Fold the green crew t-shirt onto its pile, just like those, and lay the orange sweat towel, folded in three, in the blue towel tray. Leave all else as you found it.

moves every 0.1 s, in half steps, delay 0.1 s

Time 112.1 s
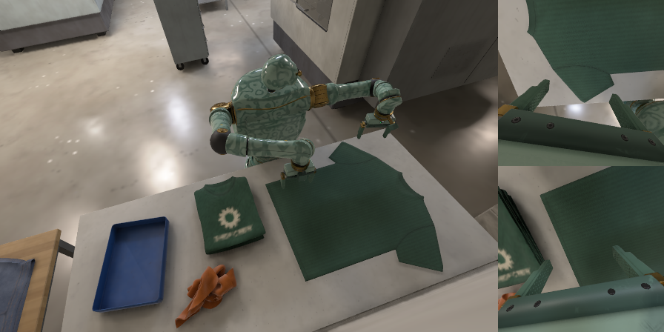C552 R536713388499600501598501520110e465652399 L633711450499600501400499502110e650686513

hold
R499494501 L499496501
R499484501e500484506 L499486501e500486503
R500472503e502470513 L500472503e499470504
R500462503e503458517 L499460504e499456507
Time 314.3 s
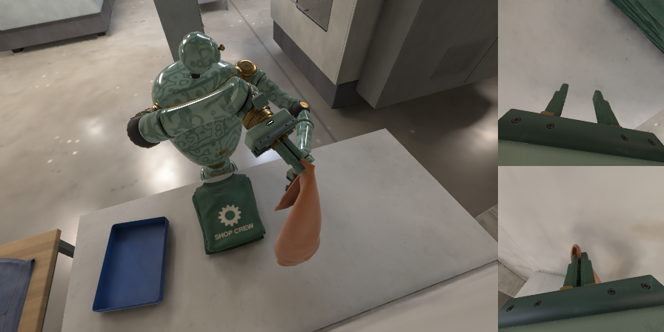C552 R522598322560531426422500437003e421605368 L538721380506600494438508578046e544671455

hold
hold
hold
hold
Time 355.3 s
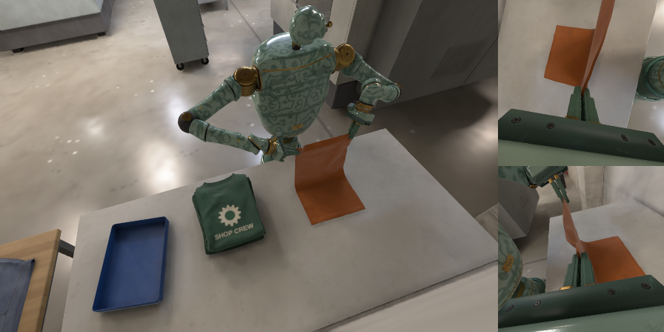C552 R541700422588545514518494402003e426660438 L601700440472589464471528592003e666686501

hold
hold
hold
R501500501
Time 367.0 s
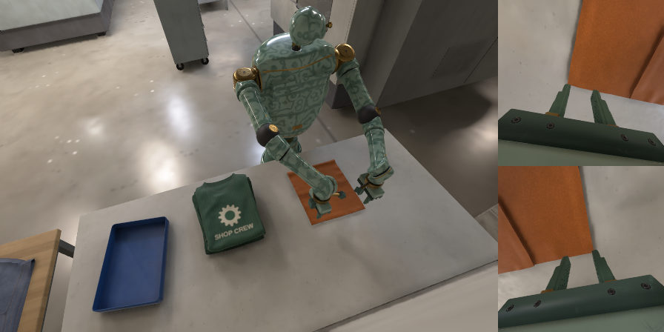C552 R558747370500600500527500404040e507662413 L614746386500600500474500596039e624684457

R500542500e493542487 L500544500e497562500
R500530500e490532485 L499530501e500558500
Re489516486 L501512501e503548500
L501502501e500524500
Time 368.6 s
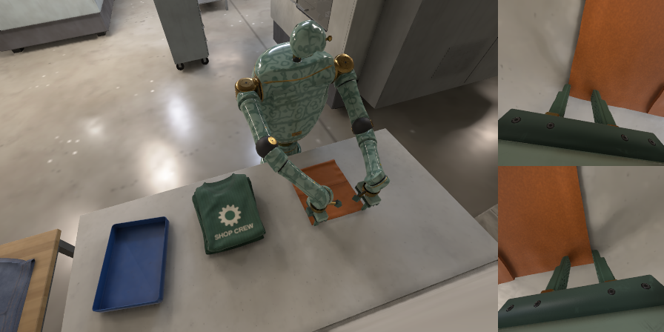C552 R557761368500600500528500404040e506675410 L616759385500600501472499596039e621699456

R499508501 L501508501
hold
hold
R500506500
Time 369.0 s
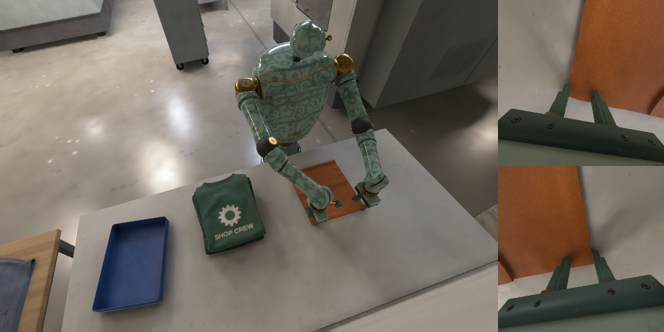C552 R557761368500600500528500404040e507676410 L616760385500600501472500596039e621699456

hold
hold
R500506503500500500496 L500506503500500500497
R499506504 L500506506500500500506
R497506506500500500496 L499506507500500500506
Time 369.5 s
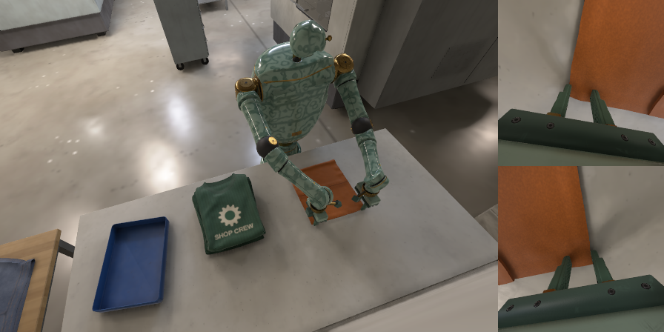C552 R557761368500600500528500404036e507676410 L615760385500600500472500596035e621699456

R497506506 L499506507500500500506
R497506506500500500496 L500506506500500500507
R497506506 L500506506500500500506
R497506506500500500496 L499506507500500500506
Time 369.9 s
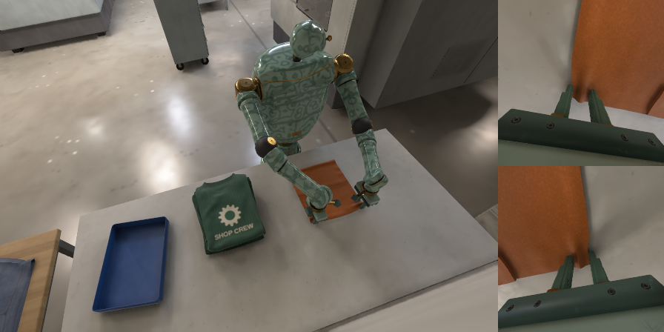C552 R557761369500600500527500404028e506675410 L615760386500600500472500596027e622701458

R499506507 L499506507500500500506
R497506506501500501496 L499506507500500500506
R497506506 L499506507503500500506
R497506506500500500496 L499506507503500500506
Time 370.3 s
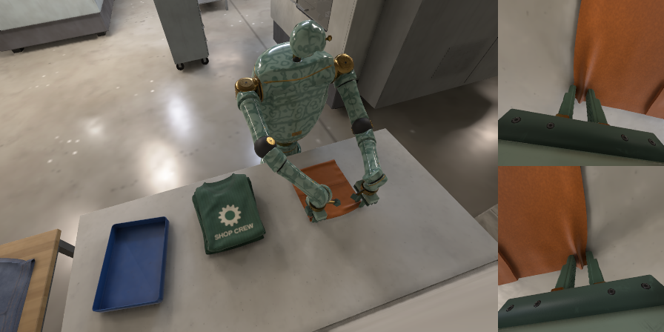C552 R556761370500600501527500404020e505675409 L615760387500600500472500596018e623702459

R499506507 L499506507500500500506
R497506509500500500496 L499506510500500500506
R496506513 L499506513500500500506
R496506510500500500497 L499506510500500500506
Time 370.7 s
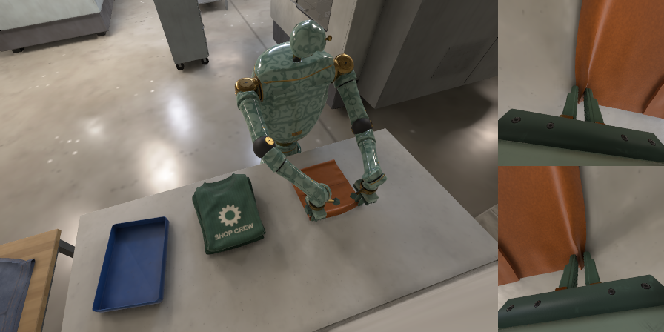C552 R556761371500600500527500404012e504674409 L614760388500600500472500596011e623703460

L499504507501500501506
R499506501501500501497 L500506503503500500506
L501506501501500499506
R499506501500498500497 L501504501500500500506
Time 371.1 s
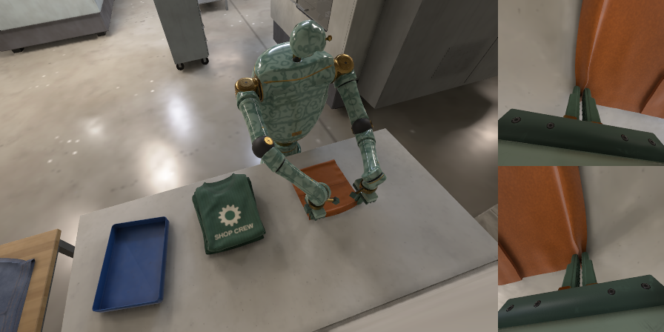C552 R556761372500600500527500404006e503674409 L614760389500600500472500596006e624704461

L501506501500500500506
hold
R499504501 L500502503500500500506
R499494504 L500494503499500499500
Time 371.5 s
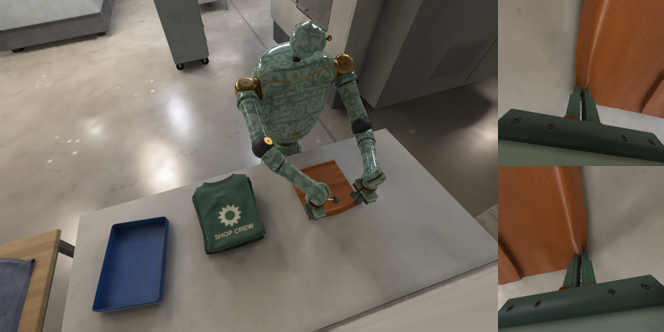C552 R556761372501600500528500404004e502674409 L614760389500600500472500596005e624704461

R497484506497500500506 L500484506497500497500
R496476510 L497476509496500499500
R496472513496500499500 L496474513496500499500
R497474514 L497474514496500499500
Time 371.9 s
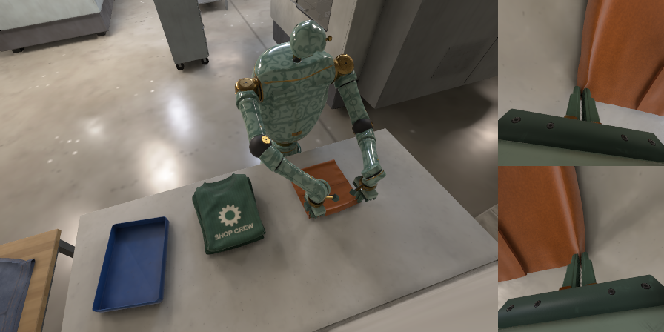C552 R555758373501600498528498404005e500671408 L614757390501600497472503596005e626706463

R496474513497500500500 L497474514496500499500
R494474517496500499500 L496474516496500499500
R494474520496500499500 L493474518496500499500
R492474523496500499500 L495472523496500499500
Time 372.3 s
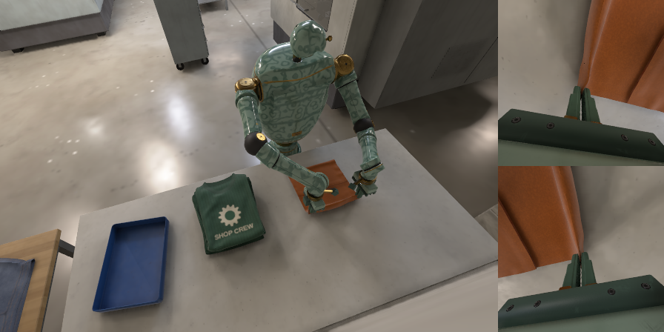C552 R554752376502600495528495404005e495665407 L613751393502600494472507596005e629708466

R492472526496500499500 L492472526494500500500
R493474527493500499500 L492474528493500499500
R492476528 L493476530494500497500
R492478531496500499500 L492482531494500497500
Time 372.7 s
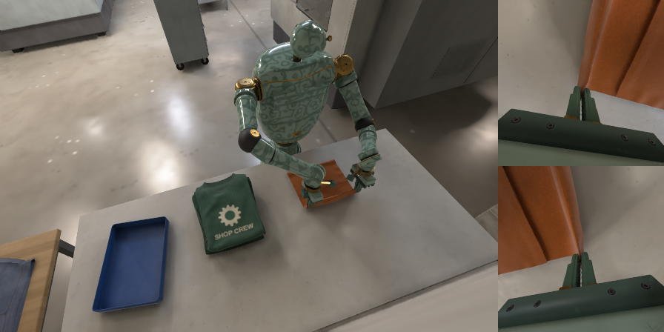C552 R553747382503600491528490404005e490660406 L611745399503599489472512595005e632711470

R492482531494500497500 L490484530496500499500
R492486531493500499500 L490486533494500497500
R490488533493500499500 L490486535493500499500
R490488535493500499500 L489488537493500499500
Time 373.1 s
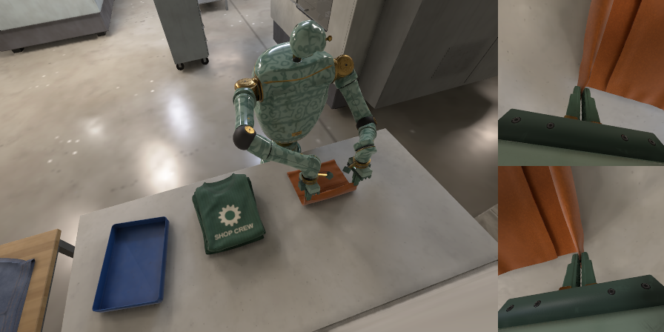C552 R551743388504599487528486405004e486656406 L609742406505599484473517595005e636713475

R490488538493500499500 L489490537494500497500
R489492537491500497500 L490492538494500497500
R490494535491500497500 L490494538493500499500
R490498538493500499500 L489498537491500497500e509514528
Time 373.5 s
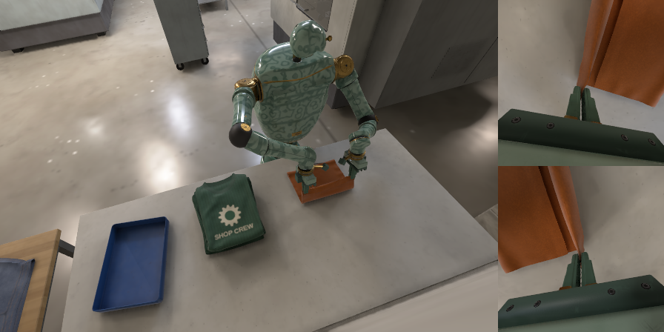C552 R549741396506598480527479406004e482653406 L607740414507598479473522594005e640714480

R490502538493500499500 L490500535491500497500e506516528
R489506537491500497500 L489506537493500499500e507516530
R489508537491500497500 L490510538494500497500e506516531
R490512538493500499500 L490512538493500496500
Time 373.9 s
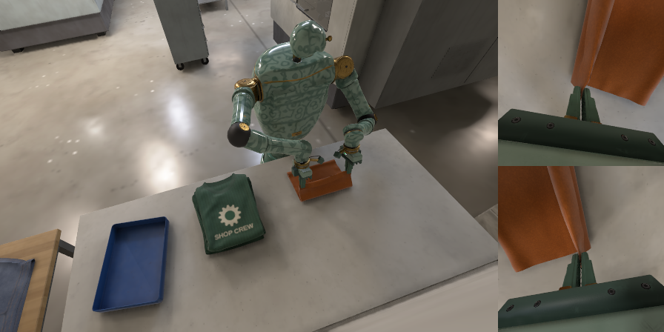C552 R547742404508596475527474407004e481652406 L605741421508596473473528592005e642718486

R492514537493500499500 L489514537491500497500
R492516534491500497500 L490516535491500497500
R490516533491500497500 L493516533491500497500
R490518530493500499500 L490516530491500497500
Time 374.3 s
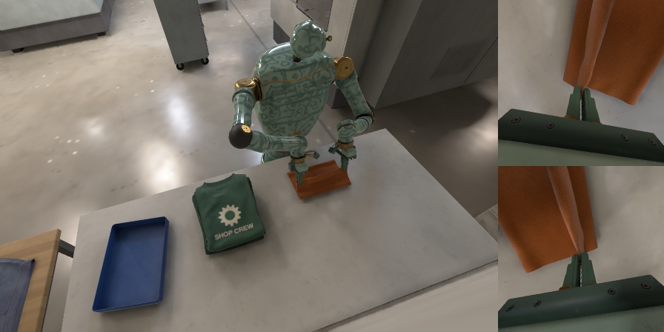C552 R545745411510595469526468409004e482654406 L603744429510594467474534590005e643721494

R493518527493500499500 L493518527493500496500
R495520525493500499500 L495520525493500496500
R493520524491500497500 L493522524491500497500
R493522524491500497500 L493522524491500497500
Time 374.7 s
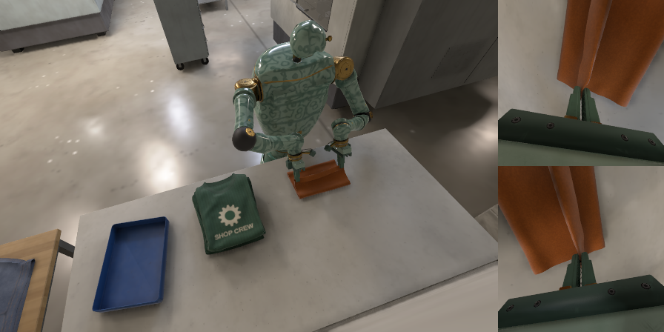C552 R543749417511593464526463411004e485658406 L601748435512592462475540588005e643724502

R495524523493500499500e531512500 L495524523491500497500
R499526521494500497500e574472505 L494524520491502497500
R497526520494500497500e613438516 L496526516493502499500
R496516510e586452518 L499516510494500500500
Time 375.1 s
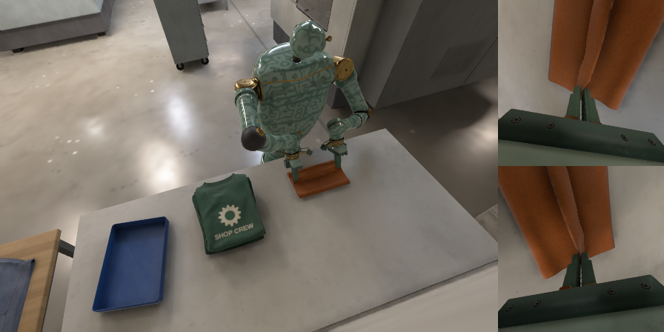C552 R542755422513590460525457413004e493658406 L600753439514589457476546586005e644725508

Re535480510
hold
R497498500500500500500
hold
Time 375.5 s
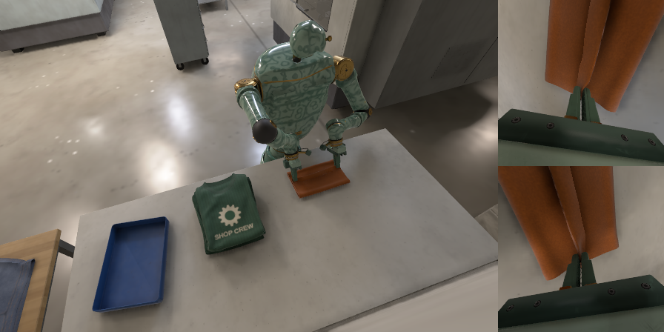C552 R541756422513590459525457413004e504651408 L600755440514588455476547585005e645724511

hold
hold
R500500500509500503513 L500500500510500501512
R501500499517500506522 L500498500520500506521
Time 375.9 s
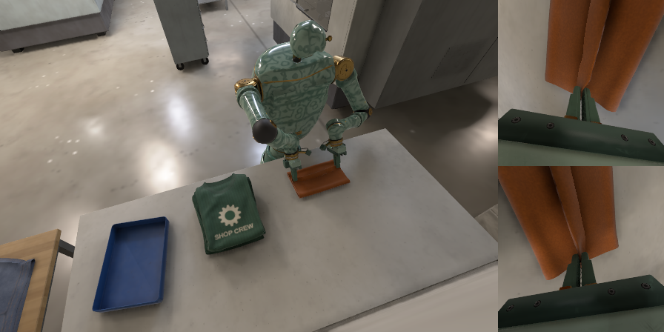C552 R541756422513590459525457413004e504651408 L600755440514589456476546585010e645724510

R500498497520500506500e466492495 L500498497523500508500
R500498497520500506506e459504493 L499498499523500508506
R500498497524500507500e453512493 L500500500524500507500
R500500497526500508506e456516493 L500502497528500508506e488498466
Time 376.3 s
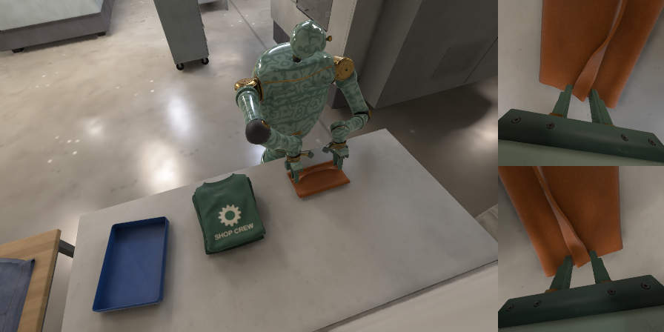C552 R542756422508596473527472408032e498650407 L600754440509595471474530592032e643725506

R500502497527500507500e462518496 L500504497530500510500
R501504499528500508506e467522496 L500502497528500508506
R501502499528500508500e472526497 L500500497528500508500e515470453
R499502499528500508506e476528499 L500500497530500510506e522462452
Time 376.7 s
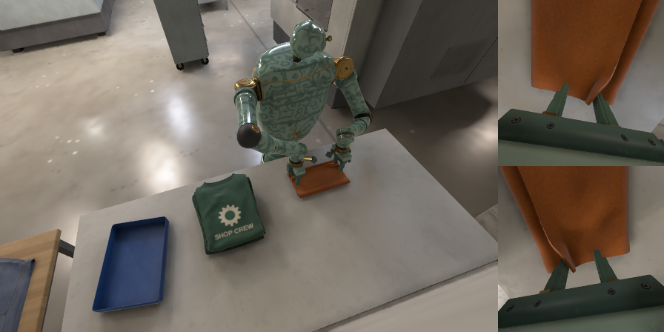C552 R542756421502600493528493404044e489654406 L600755439503600492473508596044e642723498

R500500497528500508500 L501500499530498510500
R501500499526500508500 L500500500526498508500
R501500501516500504500 L500498500517500506500
hold
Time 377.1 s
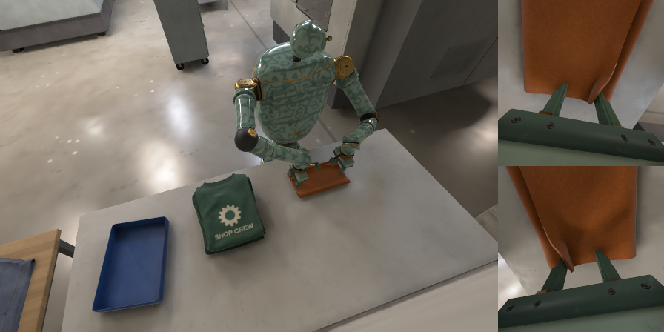C552 R542757421496599512527513405050e487658406 L600756438497599512472487595050e646716489

R499498501
R500498500500500500500
hold
hold
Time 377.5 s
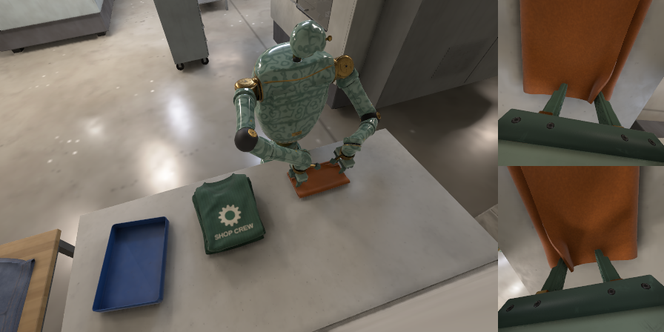C552 R542757421496599514527514405050e487659406 L600755438496599514472486595050e646715487

R496498510 L497498511
R493496521499500499500 L493496521497500500500
R492494528 L490496527
R492496526497500500500 L490496527499500499500
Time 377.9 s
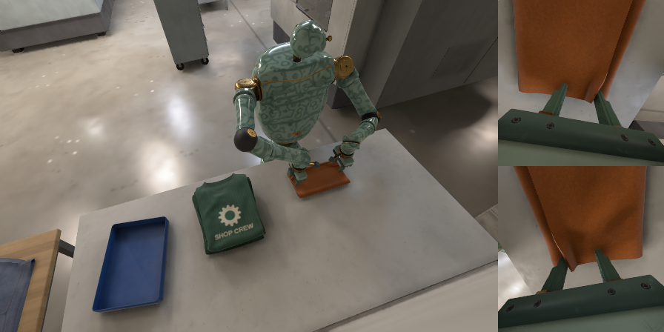C552 R541756424496599513527513405050e486659406 L599755441496599513472487595050e647715489

R492496526497500500500 L493496524499500499500
R492496526 L493496524497500500500
R492496526499500499500 L493496527497500500500
R495496525496500499500 L492494526499500499500
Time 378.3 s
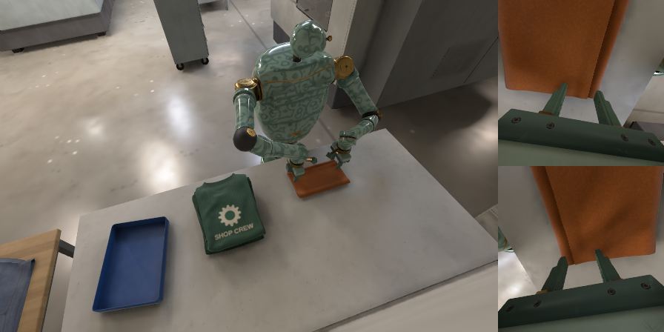C552 R539755429497599511527512405050e485658406 L598754447497599511472489595050e649715491

R500492520493500499500 L489492517494500497500
R506488514489500497500 L486488506489500497500e496506504
R513484513484498496500 L483486503484500496500
R516482515483498494500 L480482503483500494500e500496492
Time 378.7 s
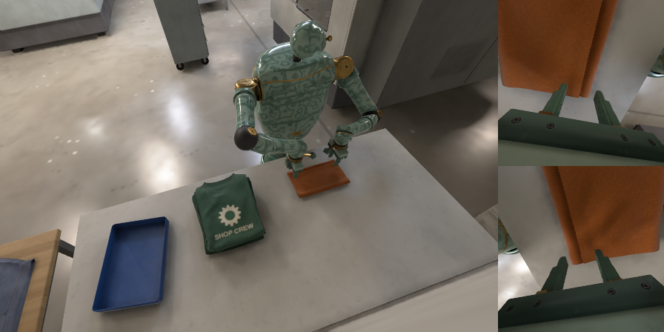C552 R540753433499600505527505404050e487657406 L595752449498600505472495596050e649715493

R516482515483500494500 L480480503483498494500e506486483
R514482514483500494500 L480480503483498494500e504488484
R514484514483500494500 L480484503484500496500e497496489
R511486511486500497500 L483486503486500497500
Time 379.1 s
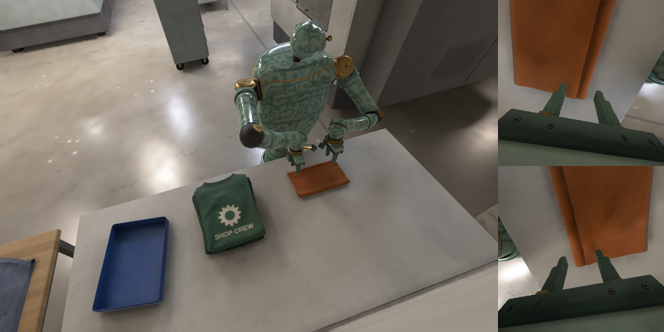C552 R543750435503600492528491404050e492654406 L591748450503600492471509595050e650714490

R506492506493500499500
L499496501
hold
hold
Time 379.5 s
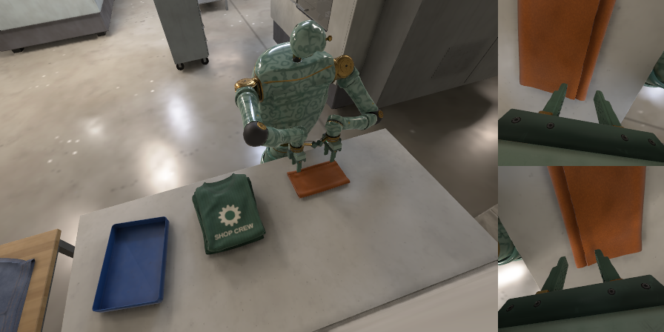C552 R544748437504599487528487405050e496653407 L589747450504599487471514595050e649714489

R501510499500500500503 L500510497500500500503
R503520494500500500505 L500522494499500499505
R503526491 L501528493
R501526490 L503526494500500500503
